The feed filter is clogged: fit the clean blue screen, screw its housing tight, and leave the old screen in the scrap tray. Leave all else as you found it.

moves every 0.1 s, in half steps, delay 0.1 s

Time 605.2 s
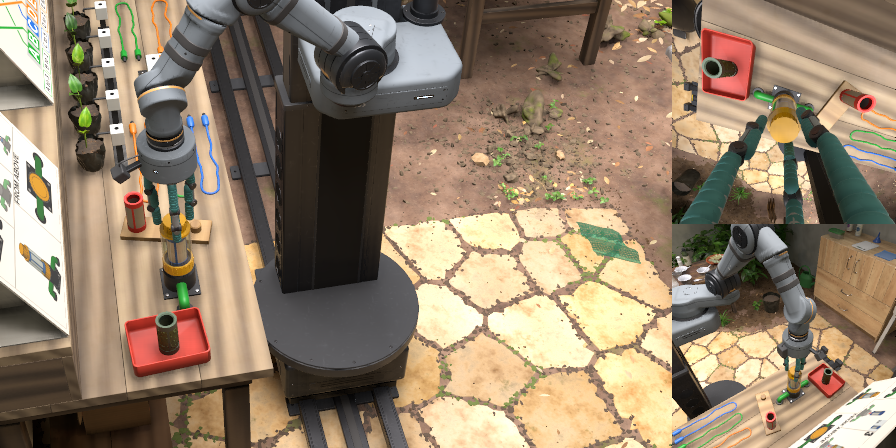C545 R439827579500600500400500509053e474711599

R500500500499388498500e485490505
R500500500499390498500
R498500501499390498500
R500500500497390499500
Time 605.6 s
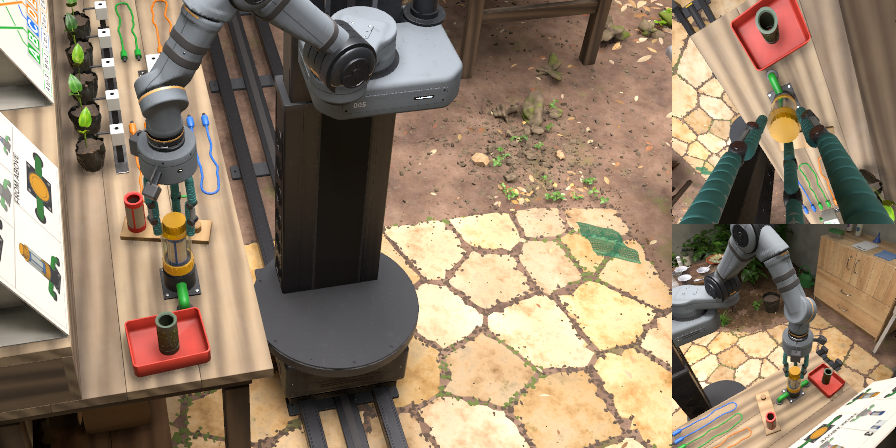C545 R439827579500600500420500440053e472710599

R502500499497390499500
R501500502499388498500
R498500501499388498500
R500500500499390498500
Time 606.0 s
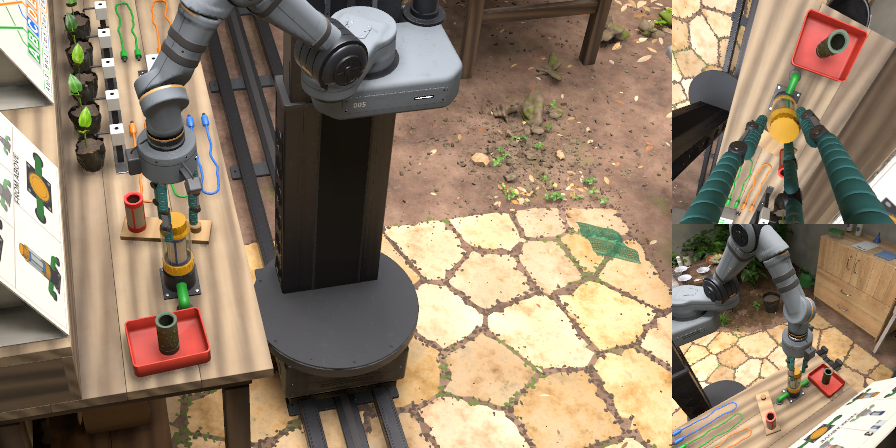C545 R439827579500600500500500400053e469709600

R500500500500390500500
R500500500500390500500
R500500500499390498500
R500500500499390498500
